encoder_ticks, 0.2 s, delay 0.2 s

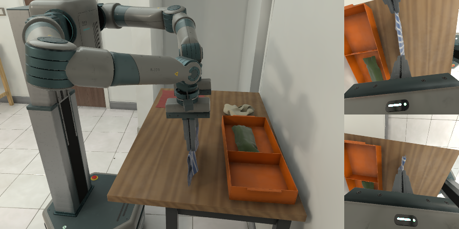R joints 93 61 -104 104 87 -73 -47, 595 -390 143, 8 6 -100, -100 1 -8, 2. L joints 92 -15 -105 65 -86 73 -10, 597 -237 146, 9 -5 -99, -100 0 -9, 2. Torso joints 773. Base. Camera 639 -1117 625, -13 88 -45, 99 14 -1
3102,2746,869,3231,3041,1218,1519,2,3098,1876,857,2790,1068,2879,1936,2,773,0,0,2048

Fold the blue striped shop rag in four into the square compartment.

3102,2741,873,3223,3037,1220,1512,1,3101,1874,856,2780,1065,2879,1933,0,773,0,0,2048
